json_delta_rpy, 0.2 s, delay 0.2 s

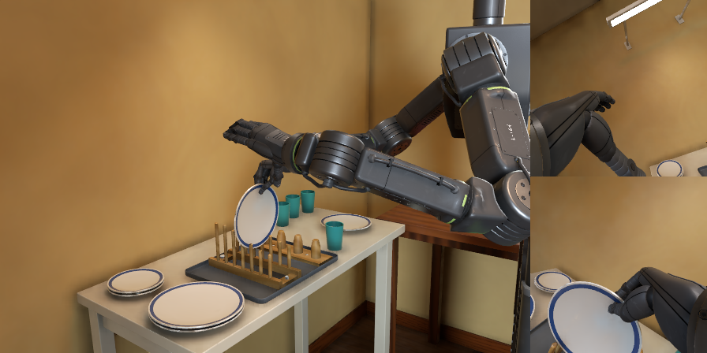R 597 59 1047, 42 20 -89, 90 -19 39, 0, tips 14 33 104, 18 43 106, 6 42 103, -10 40 101, -22 48 91. L 420 452 1219, 67 -46 -58, -65 1 -76, 81, tips 13 20 98, 18 -99 98, 4 -100 100, -11 -100 96, -24 -97 79. Base. Camera 49 1237 1386, 40 -89 -23, -91 -40 -3

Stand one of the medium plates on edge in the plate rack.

{"right": {"position": {"x": -1.4, "y": 0.4, "z": -16.8}, "rotation": {"roll": 0.0, "pitch": 0.4, "yaw": 0.1}}}
